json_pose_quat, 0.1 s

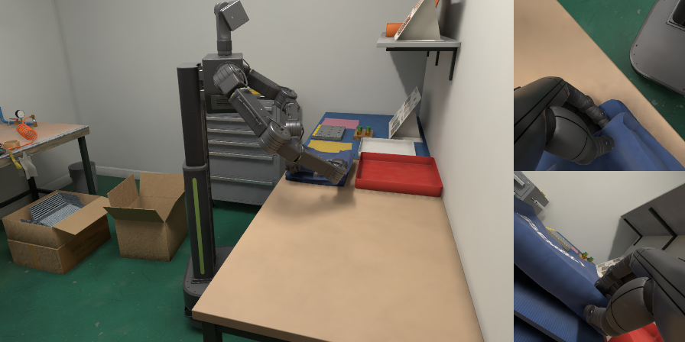R 529 -175 862, 22 60 -77, 26 72 64, 6, tips 14 33 103, 17 52 105, 4 51 105, -11 49 103, -24 48 92. L 340 -103 863, 22 61 -76, 26 72 65, 4, tips 12 -32 104, 18 -49 105, 3 -49 105, -11 -46 103, -24 -46 92. Base. Camera 139 -1720 1496, 2 93 -37, 100 -3 -2
{"right": {"position": [0.529, -0.175, 0.862], "rotation": [0.058, 0.162, 0.926, 0.337], "gripper": 0.006, "thumb": [0.014, 0.033, 0.103], "index": [0.017, 0.052, 0.105], "middle": [0.004, 0.051, 0.105], "ring": [-0.011, 0.049, 0.103], "little": [-0.024, 0.048, 0.092]}, "left": {"position": [0.340, -0.103, 0.863], "rotation": [0.061, 0.163, 0.924, 0.339], "gripper": 0.004, "thumb": [0.012, -0.032, 0.104], "index": [0.018, -0.049, 0.105], "middle": [0.003, -0.049, 0.105], "ring": [-0.011, -0.046, 0.103], "little": [-0.024, -0.046, 0.092]}, "base": [0.000, 0.000, 0.000]}

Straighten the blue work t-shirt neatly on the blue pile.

{"right": {"position": [0.530, -0.177, 0.862], "gripper": 0.000, "thumb": [0.014, 0.042, 0.100], "index": [0.017, 0.044, 0.103], "middle": [0.004, 0.049, 0.104], "ring": [-0.011, 0.046, 0.102], "little": [-0.023, 0.048, 0.092]}, "left": {"position": [0.339, -0.105, 0.863], "rotation": [0.061, 0.163, 0.925, 0.339], "gripper": 0.000, "thumb": [0.014, -0.044, 0.099], "index": [0.017, -0.041, 0.102], "middle": [0.003, -0.046, 0.104], "ring": [-0.011, -0.045, 0.103], "little": [-0.024, -0.047, 0.092]}}
